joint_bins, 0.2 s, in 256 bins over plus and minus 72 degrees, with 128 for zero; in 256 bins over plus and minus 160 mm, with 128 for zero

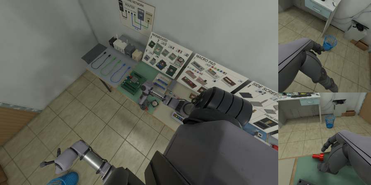R joints -8 15 92 57 -97 -50, 253 -231 14, -55 15 -82, 42 90 -11, 21, tips 15 22 124, 23 72 126, 5 44 74, -11 40 66, -27 38 60. L joints 5 2 94 -35 -81 149, 500 404 166, 75 17 -65, 52 -75 41, 96, tips 15 12 123, 26 -105 124, 5 -106 125, -16 -106 122, -40 -102 103. Torso joints 588. Base. Camera 193 -45 875, 21 -29 -93, -81 -59 0

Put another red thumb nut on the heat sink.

128 128 128 128 128 128 45 128 130 128 128 125 128 128 128 128 128 128 128 128 128 128 128 128 128 128 128 128 255 128 128 128 128 128 128 128 128 128 128 128 128 128 128 128 128 128 128 128
